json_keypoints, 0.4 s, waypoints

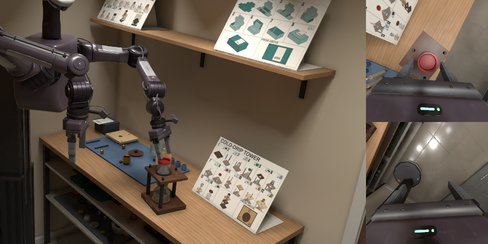R 269 -397 415, 0 0 -100, 0 -100 0, 110. L 538 37 248, 29 -13 -95, -44 -90 0, 70. Base. Camera 601 -1652 997, 0 94 -33, 99 3 10
{"right": {"points": [269.3, -397.2, 535.5, 269.1, -331.9, 415.7, 269.0, -461.9, 415.3]}, "left": {"points": [503.3, 53.2, 361.9, 518.3, -3.3, 247.9, 557.3, 77.4, 248.3]}, "base": [0.0, 0.0, 0.000]}

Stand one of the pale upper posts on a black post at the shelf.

{"right": {"points": [269.0, -396.9, 535.6, 268.8, -331.8, 415.7, 268.7, -461.8, 415.5]}, "left": {"points": [508.0, 119.7, 368.9, 532.8, 79.6, 255.3, 554.7, 129.2, 255.5]}}
